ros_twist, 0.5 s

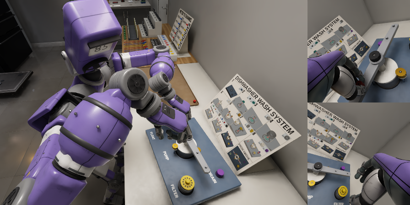R 421 -238 332, 0 0 -100, 100 0 0, 39, tips 15 20 125, 24 74 126, 6 74 126, -10 40 66. L 471 -16 157, 4 -5 -100, -98 20 -5, 8, tips 16 -35 124, 24 -57 125, 6 -60 125, -10 -43 56. Base. Camera 402 -534 730, -8 74 -66, 99 10 -1

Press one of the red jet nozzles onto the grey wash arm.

right_twist: {linear: {x: 0.000, y: 0.000, z: 0.000}, angular: {x: 0.00, y: 0.00, z: 0.00}}
right_gripper: {position: 0.040}
right_thumb: {thumb_x: 0.000, thumb_y: 0.000, thumb_z: 0.000}
right_index: {index_x: 0.000, index_y: 0.000, index_z: 0.000}
right_middle: {middle_x: 0.000, middle_y: 0.000, middle_z: 0.000}
right_ring: {ring_x: 0.000, ring_y: 0.000, ring_z: 0.000}
left_twist: {linear: {x: -0.001, y: -0.002, z: 0.007}, angular: {x: 0.08, y: 0.06, z: 0.02}}
left_gripper: {position: 0.000}
left_thumb: {thumb_x: -0.002, thumb_y: 0.018, thumb_z: 0.009}
left_index: {index_x: 0.001, index_y: -0.009, index_z: 0.004}
left_middle: {middle_x: 0.000, middle_y: -0.008, middle_z: 0.004}
left_ring: {ring_x: 0.000, ring_y: 0.000, ring_z: 0.000}
cmd_vel: {linear: {x: 0.000, y: 0.000}, angular: {z: 0.000}}
